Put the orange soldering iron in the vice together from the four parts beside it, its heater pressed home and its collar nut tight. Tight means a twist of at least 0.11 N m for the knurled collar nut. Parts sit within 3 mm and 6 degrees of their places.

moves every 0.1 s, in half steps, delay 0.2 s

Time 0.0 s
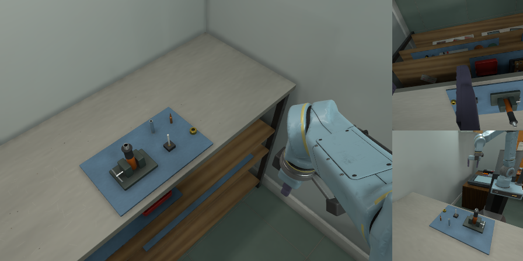C551 R546640322500600500428500431072e546559247

hold
B500496500
B500485500
B499470500
B499457500
B499449500
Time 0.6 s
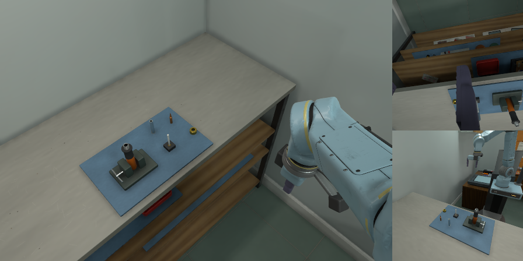C551 R549640325500600500428500431072e548559248

B498445500
B499446500
B499451500
B499461500
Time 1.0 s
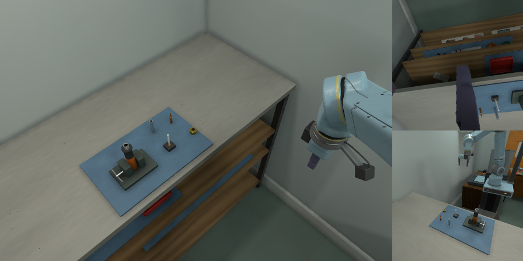C551 R566640340500600500428500431072e564559263

B500473501
B500488501
hold
hold
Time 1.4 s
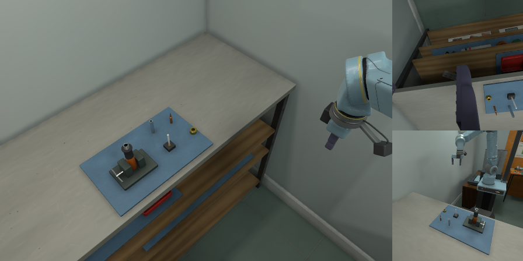C551 R577640352500600500428500431072e577559275

hold
hold
hold
hold
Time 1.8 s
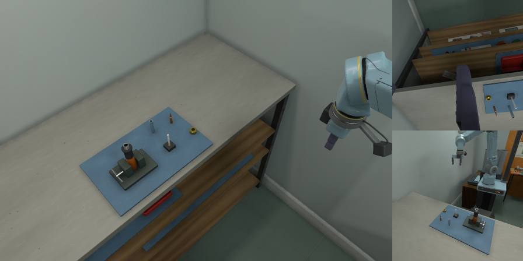C551 R577640351500600500428500431072e577559275

R497500502500502500500
R491500505499506503500
R486502508498512505500
R482502512500516509500
R472502516501522511500
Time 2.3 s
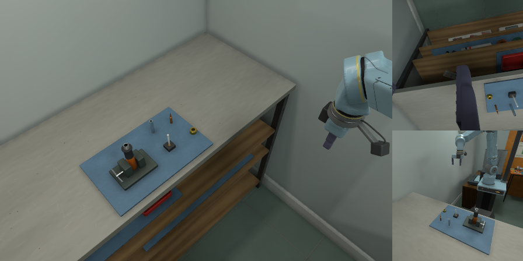C551 R576640352499600500425499433072e577560276

R467502518500526512500
R460504522496530514500
R455504525495536516500e485508527
R448502529495540516500
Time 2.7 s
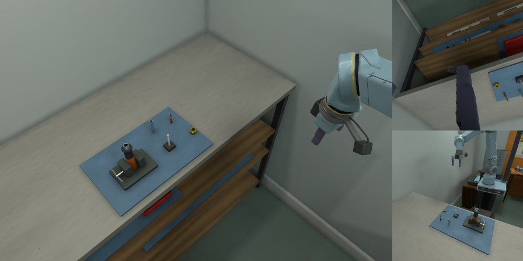C551 R569640355491600501415492448072e577560279

R441502530494542517500
R441502533491546521500
R436502533489548522500e479514532
R430500534487548521500e472514532
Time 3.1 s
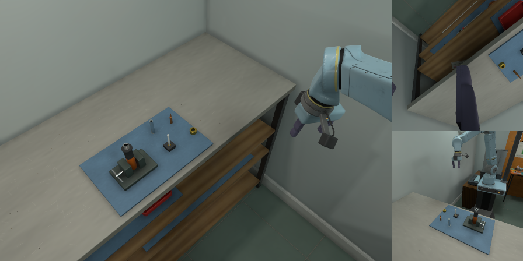C551 R557641362478597501405478477072e573562285

R422498537483550523500e470516533
R421498535481552524500e470516533
R418498534479552523500e469518531
R414496534476552523500e466520530
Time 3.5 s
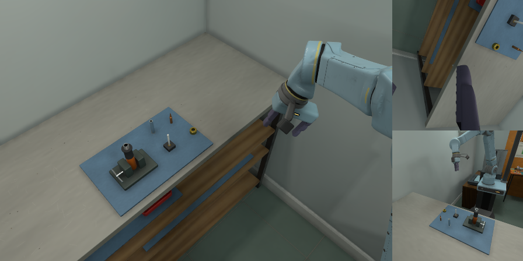C551 R541641370462592502409462517072e568566292

R413496533474550524500e463520528
R412496531474550524500e459520525
R413494528472548525500e459522521
R415492524471544523500e460522518
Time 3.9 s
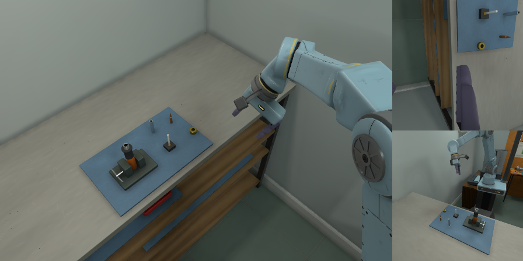C551 R522640378447585503432455557072e560570299

R415492520471540523500e459522516
R416494517470538521500e459520513
R421494514472534520500e461520512
R424492512472532520500e461520508
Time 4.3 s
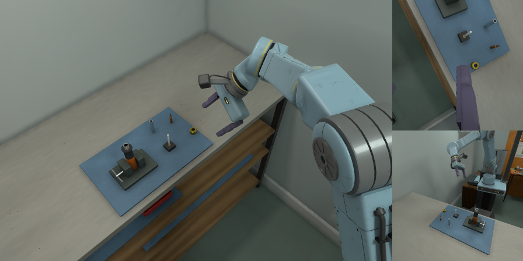C551 R503638383434575505463461584072e551575304

R429492508473530517500e463520507
R434492505475524516500e468518504
R439492502477520515500e470516503
R446494502480518513500e471514502
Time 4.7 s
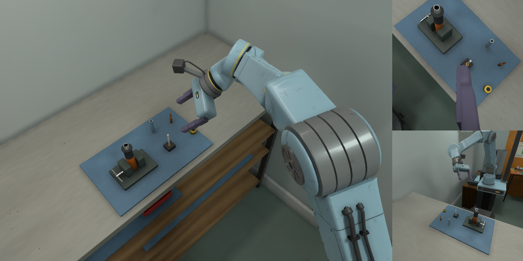C551 R486636385426567507489478597072e542579306

R453494501482516512500e475514500
R462496498484512509500e479512500
R469496499488510507500
R476496498490508506500
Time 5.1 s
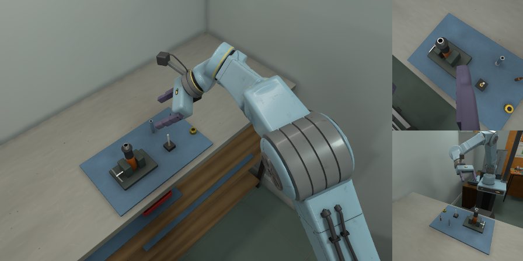C551 R475635386420560507504493600072e536583306

R486498499
R496500500499502503500
hold
R500500500500500500500
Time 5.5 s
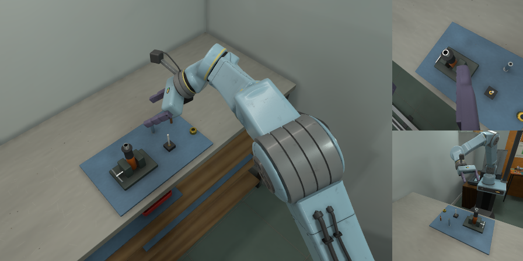C551 R470634386419558507508500600072e533584306

hold
hold
hold
R504520511500500500468
R506542524
